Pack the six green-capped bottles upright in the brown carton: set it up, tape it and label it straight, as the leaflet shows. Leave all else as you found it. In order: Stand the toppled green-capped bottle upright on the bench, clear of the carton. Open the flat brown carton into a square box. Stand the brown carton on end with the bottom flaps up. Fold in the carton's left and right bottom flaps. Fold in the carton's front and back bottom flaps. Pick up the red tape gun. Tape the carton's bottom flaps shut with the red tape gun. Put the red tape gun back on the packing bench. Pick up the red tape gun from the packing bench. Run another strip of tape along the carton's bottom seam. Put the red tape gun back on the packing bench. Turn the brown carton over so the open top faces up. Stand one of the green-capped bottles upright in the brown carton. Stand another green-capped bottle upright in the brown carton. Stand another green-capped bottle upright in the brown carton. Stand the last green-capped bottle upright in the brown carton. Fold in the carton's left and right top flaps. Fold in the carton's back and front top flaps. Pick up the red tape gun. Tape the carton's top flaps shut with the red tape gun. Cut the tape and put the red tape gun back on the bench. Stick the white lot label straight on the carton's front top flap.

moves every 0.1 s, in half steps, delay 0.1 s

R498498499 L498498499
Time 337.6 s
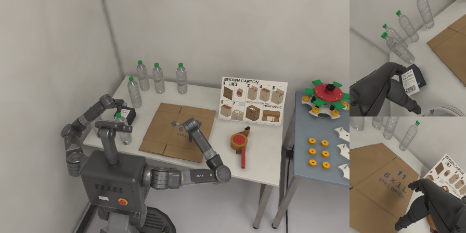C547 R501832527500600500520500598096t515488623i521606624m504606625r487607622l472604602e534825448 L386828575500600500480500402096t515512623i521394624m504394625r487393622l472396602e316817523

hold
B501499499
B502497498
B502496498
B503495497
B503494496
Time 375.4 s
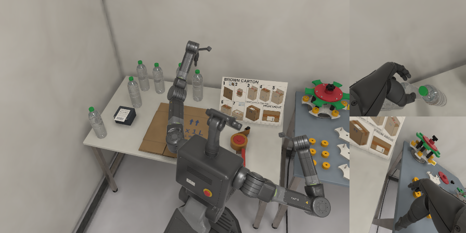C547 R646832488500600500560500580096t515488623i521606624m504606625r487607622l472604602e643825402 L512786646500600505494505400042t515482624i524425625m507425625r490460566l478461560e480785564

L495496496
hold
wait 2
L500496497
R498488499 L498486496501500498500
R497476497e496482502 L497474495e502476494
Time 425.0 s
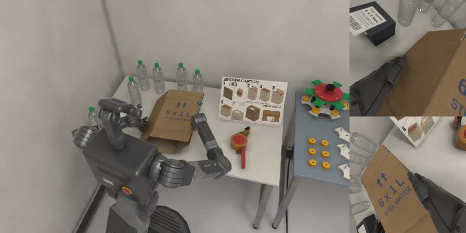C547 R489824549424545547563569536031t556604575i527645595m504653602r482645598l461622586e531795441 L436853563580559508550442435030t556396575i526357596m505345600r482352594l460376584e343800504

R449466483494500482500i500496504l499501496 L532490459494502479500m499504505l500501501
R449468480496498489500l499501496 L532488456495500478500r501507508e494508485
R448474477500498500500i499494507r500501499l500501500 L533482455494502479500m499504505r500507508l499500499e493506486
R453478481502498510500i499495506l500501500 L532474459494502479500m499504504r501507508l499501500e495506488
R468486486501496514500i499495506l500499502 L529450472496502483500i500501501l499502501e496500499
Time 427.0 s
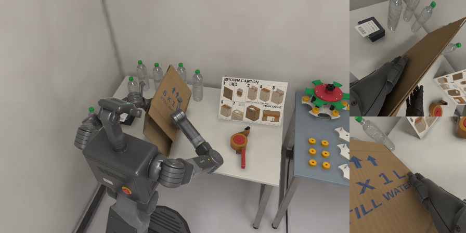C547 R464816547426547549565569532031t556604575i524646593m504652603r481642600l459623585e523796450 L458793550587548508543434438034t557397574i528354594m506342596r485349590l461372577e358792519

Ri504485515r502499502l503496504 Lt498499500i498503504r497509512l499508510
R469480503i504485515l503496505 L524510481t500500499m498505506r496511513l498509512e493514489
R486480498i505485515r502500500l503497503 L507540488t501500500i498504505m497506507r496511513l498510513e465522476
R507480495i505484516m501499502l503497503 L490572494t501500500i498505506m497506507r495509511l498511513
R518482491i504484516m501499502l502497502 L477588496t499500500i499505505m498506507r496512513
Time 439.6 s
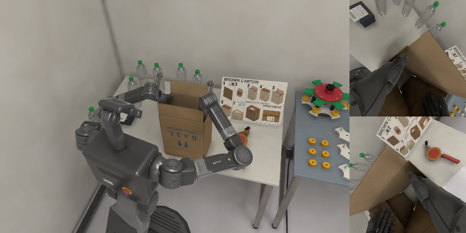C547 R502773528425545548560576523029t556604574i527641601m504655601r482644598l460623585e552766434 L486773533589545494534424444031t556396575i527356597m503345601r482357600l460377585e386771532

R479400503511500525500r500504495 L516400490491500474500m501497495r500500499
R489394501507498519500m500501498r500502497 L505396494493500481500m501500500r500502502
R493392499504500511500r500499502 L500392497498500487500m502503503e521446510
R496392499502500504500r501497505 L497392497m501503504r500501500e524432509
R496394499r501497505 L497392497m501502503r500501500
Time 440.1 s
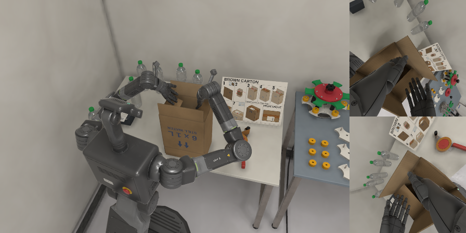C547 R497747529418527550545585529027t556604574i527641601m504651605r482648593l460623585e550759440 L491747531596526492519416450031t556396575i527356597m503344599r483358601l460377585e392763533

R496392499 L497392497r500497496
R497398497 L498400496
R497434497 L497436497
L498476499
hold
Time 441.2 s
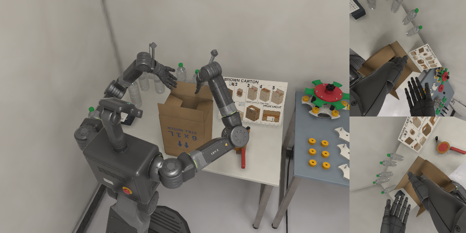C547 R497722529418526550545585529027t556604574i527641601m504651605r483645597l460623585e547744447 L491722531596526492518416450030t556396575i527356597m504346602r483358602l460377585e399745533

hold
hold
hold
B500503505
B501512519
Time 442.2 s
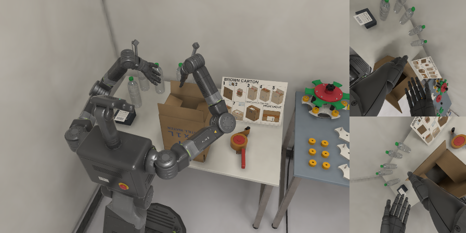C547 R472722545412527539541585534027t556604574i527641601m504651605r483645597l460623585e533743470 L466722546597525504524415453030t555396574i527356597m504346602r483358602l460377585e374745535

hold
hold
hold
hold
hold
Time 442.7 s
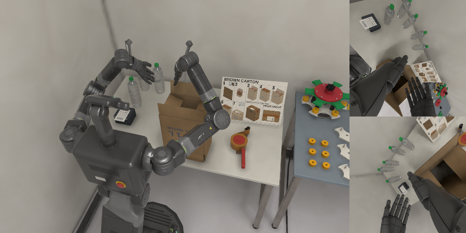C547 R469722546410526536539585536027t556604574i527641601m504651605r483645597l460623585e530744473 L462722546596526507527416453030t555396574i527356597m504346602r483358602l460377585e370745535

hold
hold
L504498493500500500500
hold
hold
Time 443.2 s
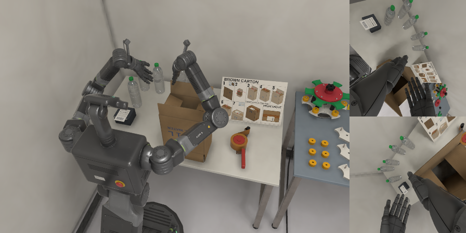C547 R466722547411526536539585536027t556604574i527641601m504651605r483645597l460623585e529744474 L459722548596525508526415453030t555396574i527356597m504346602r483358602l460377585e369745535

Rt501499501i500502498
Rt515486508i499495504m500498501r500499501
Rt522459526i497483515m500485511r501491509l501498503
Rt507429542i496475519m500471517r503482516l504494507
Rt467410543i496475516m499465515r504471519l508488513
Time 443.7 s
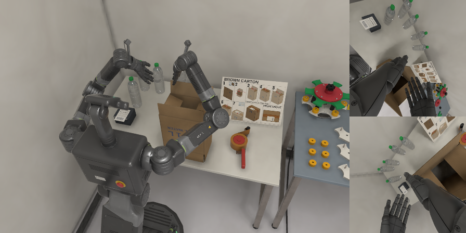C547 R466722547411526536539585536035t569591583i526635606m504647610r483643600l460623586e529744474 L460722548596526508526415454030t555396574i527356597m504346602r483358602l460377585e369745535

Rt445421527i497484509m499471508r503477514l509487512
Rt449449508i498488506r502483508l507491508
Rt475475498r501489504
Rm500498500l502495504
Rt494496499
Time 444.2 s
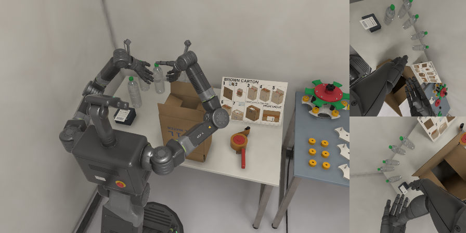C547 R466722547410526536539585536096t521491624i521608623m504607625r487611621l471607600e529744474 L460722548596526508526415453030t555396574i527356597m504346602r483358602l460377585e369745535

R500500500503498497500 L500496494503504503500
R510504506505490488500 L501488483512514507500
R518508513507482482500 L505482470521522512500
R521510515508478478500 L507480464524526515500
R521510515509478476500 L508478465524528515500
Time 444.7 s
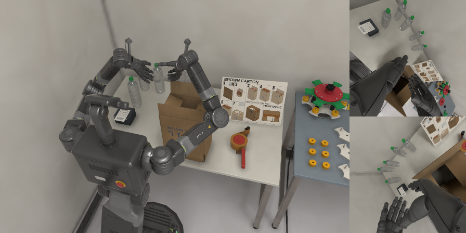C547 R469724548410531531542581541096t515488623i521606624m504607625r487607622l472604602e529743474 L461721544595530501526421445030t555396574i527356597m504346602r483358602l460377585e369743535

R521510515509480476500 L507480467524528515500
R520510517509480476500 L506482465525528513500
R520510517509480476500 L505484463525528513500e501466496
R518510515509480476500 L505486463522528514500e491458495
R518510515509480476500 L504486464522528514500e495458493
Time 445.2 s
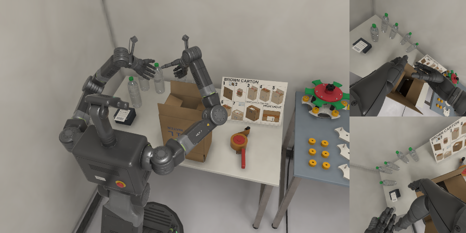C547 R475728553414548517548567557096t515487623i521606624m504607625r487607622l472604602e527741476 L463717535588545486519439423030t555396574i527356597m504346602r483358601l460377585e371735534

R518510515509480476500 L504488464524528515500
R517510517509480476500 L504488464524528515500e501468493
R517510517509480476500 L505490463524528515500e495458490
R517512517509480476500 L504490461525528513500e498462490
R518510515509480476500 L502492460525528513500e502472491
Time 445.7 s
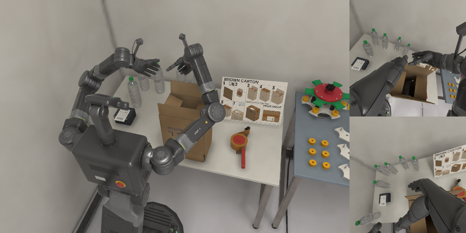C547 R481732557424565506549551571096t515487623i521606624m504607625r487607622l472604602e525738478 L465715525576560476504459409030t555396574i527356597m504346602r483358601l460377585e371724532

R518510515509480476500 L504494461522528514500e498462487
R517510517509480476500 L504494459522528514500e499460486
R516510516509480476500 L502496457524528515500e502464486
R516510516509480476500 L502498452525528513500e501460483
R517512514509480476500 L501500446524528515500e504464483
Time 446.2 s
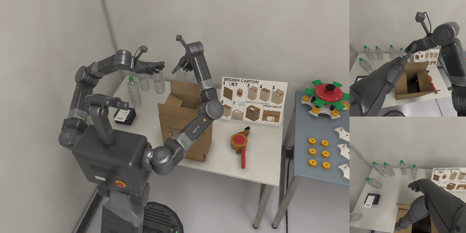C547 R487736562439579499543534583096t515487623i521606624m504607625r487607622l472604602e523735480 L466715515560575473483479404030t555396574i527356597m504346602r483358601l460377585e371715528

R517510514509480476500 L501502440524528515500
R516512516509478476500 L500506432524528515500
R517510517511480478500 L499508426524528512500e512464479
R517512514509480476500 L499514423524528512500e508454472
R517512514509480476500 L497522426524528515500
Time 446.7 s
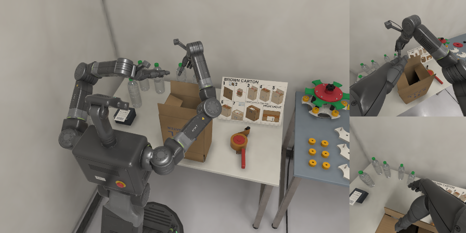C547 R493740567457590496531519593096t515487623i521606624m504607625r487607622l472604602e521735481 L467717499542588478461497408030t555396574i527356597m504346602r483358601l460377585e374706523

R514512514508480478500 L497534435524528515500
R516512516509480476500 L497548448524528515500
R517512517509480476500 L498566462524528515500r500501500
R516512516509480476500 L498580475522526514500r499497496
R514512514509480476500 L500592484522526514500
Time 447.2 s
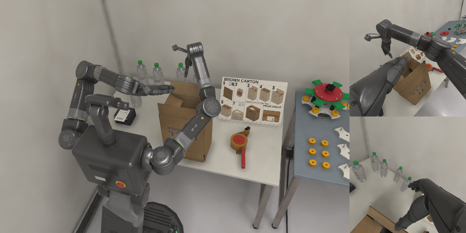C547 R499744571478598498516506599096t515487623i521606624m504607625r487607622l472604602e520735482 L466728484525596491438509422030t555396574i527356597m504346602r483359602l460377585e380702520

R515512513509478476500 L499602492522528514500
R515512513509478476500 L498606493524528515500e521532512
R514510512508482481500 L497594495521526512500r500497496e518526507
R506504505505490488500 L497552497513514506500
R500500500 L497514497504504501500
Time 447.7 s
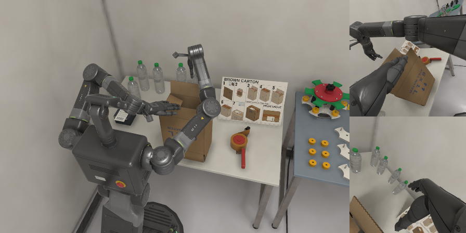C547 R504748575498600504497496600096t515487623i521606624m504607625r487607622l472604602e520736482 L466755482512599506419513442030t555396574i527356597m504346602r482358601l460377585e385709522

hold
hold
hold
L497498500
R497498500 L499498502
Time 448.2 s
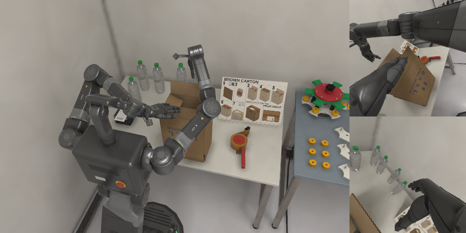C547 R505748576500600504495496600096t515487623i521606624m504607625r487607622l472604602e520736482 L466757482511599508418514444030t555396574i527356597m504346602r483358601l460377585e386710522

hold
hold
L496498499
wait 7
R491540492 L495540503
R486576486502500501500 L495578509
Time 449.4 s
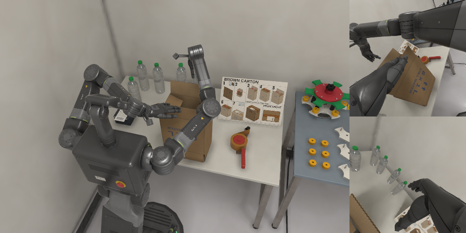C547 R505748576500600504495496600096t515487623i521606624m504607625r487607622l472604602e520736482 L466757483511599508418514444030t555396574i527356597m504346602r483358601l460377585e385710523

R485568471e536546470 L502572523
R484526460503500500500 L509538536501500498500
R480498449506500500500 L509516542502500494500
R477492444507500501500 L509510542504500493500
R477496444510500501500 L511514546506498492500r498496495
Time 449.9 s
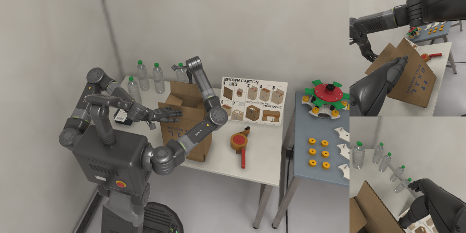C547 R501760568500600507496493600096t514489623i521606624m504607625r487607622l472604602e529746474 L468771490513599509418515444030t555396574i527356597m504346602r484358602l460377585e384719527

R480506446510500501500t503494499 L514522548506498492500r496496494e481518513
R483516449509500502500t506490498 L514530546504498493500r495495493
R485526453509500502500t508485496 L514536543504498493500r494495493
R485536459509500502500t509482495 L512544539504498493500r494495492
R486540464507500501500t509481494 L508546531502498494500r493496492
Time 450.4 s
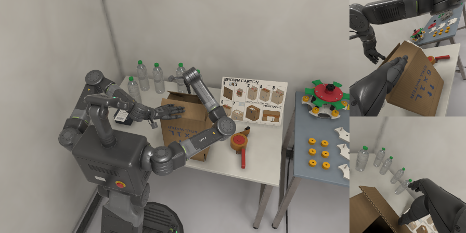C547 R497762555499598517495483598092t510499625i521606624m504607625r487607622l472604602e537751463 L472777501520597515420525446030t555396574i527356597m504346602r487358601l460377585e380725530

R488542474507502501500t508482494 L506546524501498496500
R491532482507502501500t507487495 L503536518501498496500r493501498
R496492492506500500500t503493497 L500496513r493500497
R498450499t504497499e502474504 L499452507m501504505r494502500e490462497
R497416500t502501501 L499420504m501505506r496502501e488438490
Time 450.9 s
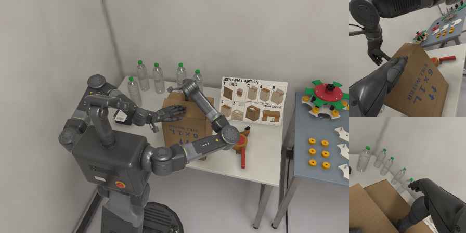C547 R495768549499597524496476597096t521478619i521606624m504607625r487607622l472604602e541756456 L474784506527594519422533447032t555396574i527356597m504343598r481352591l460377585e379733532

R496398499t497508503 L497402500m501505506r498502503
R496392499t493509503 L495394496m500502502r501502504
R497398497 L495398496m500499499r503501505
R497434497t496503501 L497434497r504501504
L498472499r504502504
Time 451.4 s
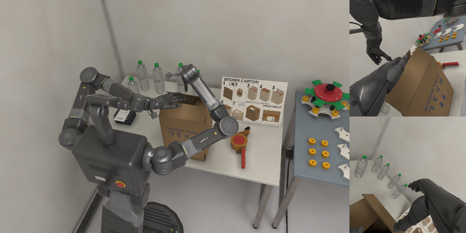C547 R495744550499597524496476597096t516487622i521606624m504607625r487607622l472604602e538744462 L474760506525595518422531446029t555396574i527356597m505348604r479354594l460377585e375718529

L498496499r502501502
hold
hold
hold
L494498498
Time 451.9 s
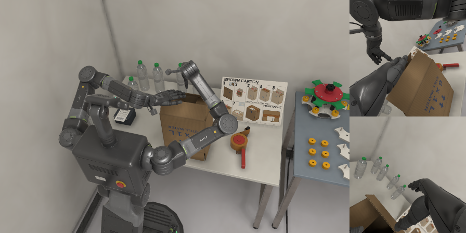C547 R495741550499597524496476597096t515487623i521606624m504607625r487607622l472604602e538742462 L474757506525595517421531446030t555396574i527356597m505347602r482355598l460377585e375716528

R496496499 L494498498
R496496499
hold
hold
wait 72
R533500507497516500500t500510502i500492501m500496500r500496500l500498501
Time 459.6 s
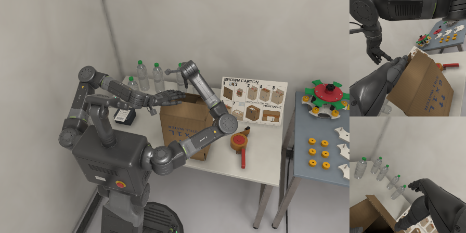C547 R495741550499597524496476597096t515487623i521606624m504607625r487607622l472604602e538742462 L473757506525595518422531446030t555396574i527356597m505347602r482355598l460377585e375716528

R571502515495532503500t500516502i500487501m500490500r500490500l501493504
R590502518495538503500t500517501i500485500m500487500r500489500l501492504
R591500516493540502500t500513500i500488500m500488500r500489500
R588496511493540502500t500511500i500487500m500488500r500489500l500493503e500484497
R581492506493538502500i500494500m500488500r500489500l500493503e498478499
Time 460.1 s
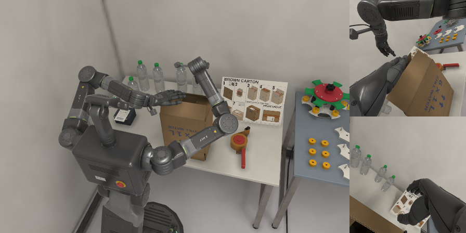C547 R515741554503598519524481595069t515506624i521588625m504593625r487594622l473596606e538741462 L474757506525595518422531446030t555396574i527356597m505347602r482355598l460377585e375716528

R581486500494538500500t500507500i500495500m500488500r500489500l500490502
R580484495494538500500t500506500m500501500r500492500l500490501
R578484488494538500500t500515498i500493500m500501500l500492500
R575488482493538502500t500499500i500499500m500499500l500498500
R570492476493538502500t500507499i500495500m500493500l500499500
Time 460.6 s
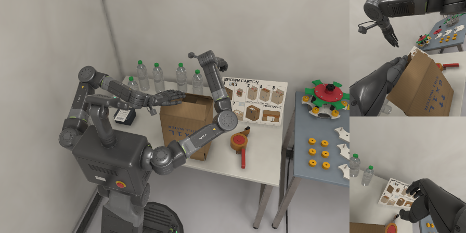C547 R538739553506599511556487582047t515520624i521579625m504585625r487581622l473582609e537736462 L473757506525595518422531446030t555396574i527356597m505347602r482355598l460377585e375716528

R568494469493538502500t500493501i500501500m500495500
R566504462494538500500
R563516456494538500500
R558530450493540502500e514506478
R555544447493540502500e516512474
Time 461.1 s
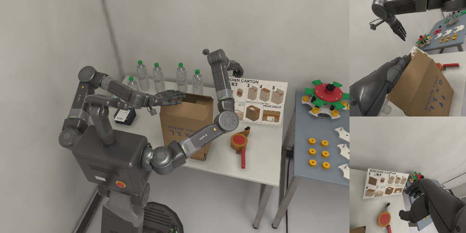C547 R556741543506600503581493558049t515515625i521579625m504579625r487580622l473582609e538734460 L473757506525595518422531446030t555396574i527356597m505347602r482355598l460377585e375716528

R549560445493536502500e520524467
R544572445493534502500
R535582449494530500500
R526586457496524502500
R518596466496520502500
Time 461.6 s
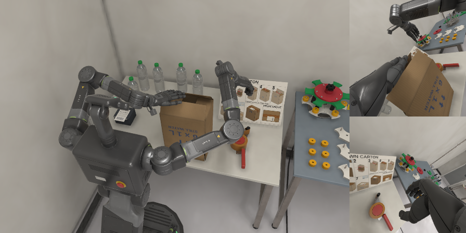C547 R569760530504600496595497530050t515514625i521579625m504579625r487580622l473582609e543741452 L474757506525595518422531446030t555396574i527356597m505347602r482355598l460377585e375716528

R513602472497516500500
R508606475497512500500e510534467
R507606477499510502500
R507606477499512502500
R508608475497512500500
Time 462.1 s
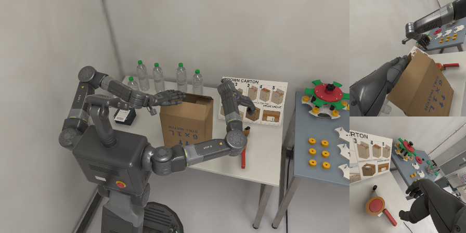C547 R572788523502600494598499517050t515514625i521579625m504579625r487580622l473582609e546751443 L473757506525595518422531446030t555396574i527356597m505347602r482355598l460377585e375716528

R507606477497512500500
R507608477497512500500
R507606477500512500500
R508608475500512500500e495530496
R508608475499512502500
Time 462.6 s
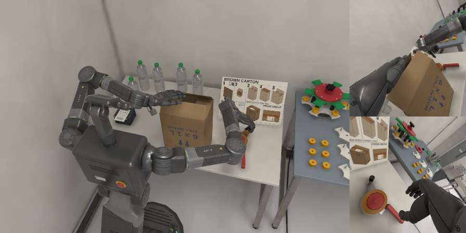C547 R575817517501600491600499506050t515514625i521579625m504579625r487580622l473582609e546762440 L473757506525595518422531446030t555396574i527356597m505347602r482355598l460377585e375716528

R508606478497510500500
R508608478497510500500
R507600477498510499500
R503562484500508500500
hold
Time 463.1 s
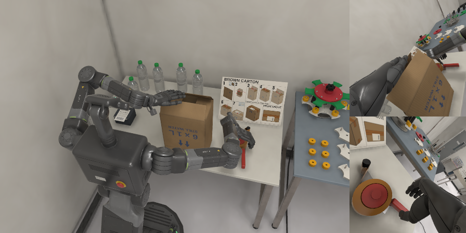C547 R578846511499599489600500497050t515514625i521579625m504579625r487580622l473582609e543772441 L474757506525595518422531446030t555396574i527356597m505347602r482355598l460377585e375716528

hold
R498494499
R498500499
R501528498
R501558498
